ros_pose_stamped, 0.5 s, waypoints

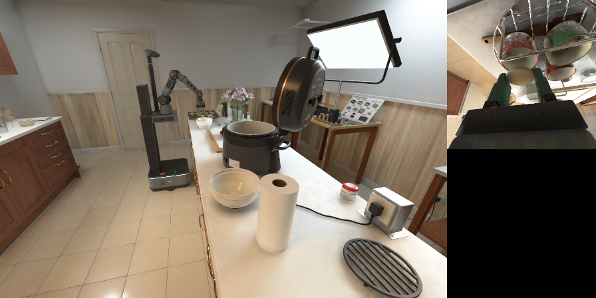R 442 -265 111, -2 -34 -94, 100 -9 0, 45. Base. Camera 204 -2320 545, 21 89 -40, 97 -24 -1
pose: {position: {x: 0.4416, y: -0.2653, z: 0.1109}, orientation: {x: 0.726, y: 0.665, z: -0.127, w: 0.120}}
gripper: {position: 0.0451}
base: {forward: 0.0000, left: 0.0000, turn_left: 0.000}

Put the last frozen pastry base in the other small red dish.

pose: {position: {x: 0.4424, y: -0.2667, z: 0.0880}, orientation: {x: 0.729, y: 0.662, z: -0.128, w: 0.119}}
gripper: {position: 0.0601}
